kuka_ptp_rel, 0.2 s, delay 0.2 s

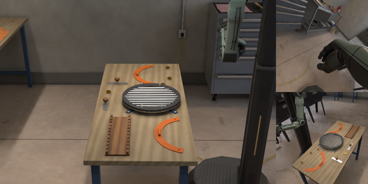R joints 84 6 102 -31 -87 57, 40 -502 113, 1 -1 -100, -81 -58 0, 16, tips 19 38 149, 31 74 150, 8 73 150, -13 48 80. Torso joints 803. Base. Camera 117 2185 1140, 21 -87 -45, -97 -23 0

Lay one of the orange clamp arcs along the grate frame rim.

PTP_REL {A1 0.16, A2 0.01, A3 -0.01, A4 0.11, A5 0.06, A6 -0.12}
GRIP(15.6)
SET_base({forward 48.3, left -1.3, turn_left -3.21})
